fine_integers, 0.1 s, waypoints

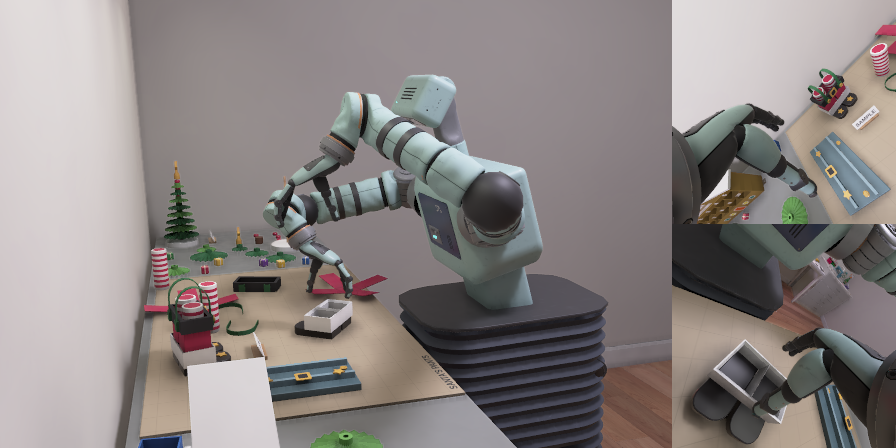R 407 36 98, 0 0 -100, -80 60 0, 81, tips 13 -8 104, 18 85 106, 3 87 105. L 490 276 309, 0 0 -100, -100 0 0, 81, tips 13 10 103, 18 -89 104, 3 -90 105. Base. Camera 696 1439 539, -21 -96 -20, -97 22 -3
40749,3607,9792,-13978,28134,-18,8060,1270,-785,10390,1777,8489,10563,343,8732,10527,48962,27550,30874,22201,-22178,6,8060,1269,1032,10331,1783,-8903,10426,342,-8953,10525,0,0,0

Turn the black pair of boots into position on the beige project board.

40741,3498,5351,-13857,28230,21,8060,1275,-794,10433,1778,8547,10563,342,8737,10522,48916,27444,30916,22220,-22193,11,8060,1269,1032,10331,1783,-8903,10426,342,-8953,10525,0,0,0
